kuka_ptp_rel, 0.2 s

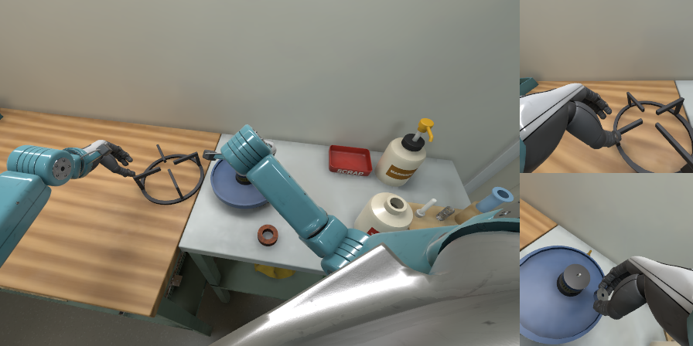R joints 19 4 -21 111 -28 -109 60, 451 -222 108, 0 0 -100, 61 -79 0, 19, tips 15 28 124, 24 63 125, 6 62 125. L joints 55 19 -53 67 42 -49 48, 634 88 113, 2 -42 -91, -100 -4 0, 37, tips 15 -21 124, 21 -72 125, 4 -73 125. Torso joints 398. Base. Head -28 52. Camera 107 -35 608, 54 -29 -79, -47 -88 0

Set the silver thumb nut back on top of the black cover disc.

R: PTP_REL {A1 -0.66, A2 6.00, A3 -0.27, A4 4.08, A5 11.32, A6 5.86, A7 -9.66}
R: GRIP(4.4)
L: PTP_REL {A1 0.04, A2 0.00, A3 0.01, A4 0.05, A5 -0.02, A6 -0.07, A7 0.04}
L: GRIP(36.2)
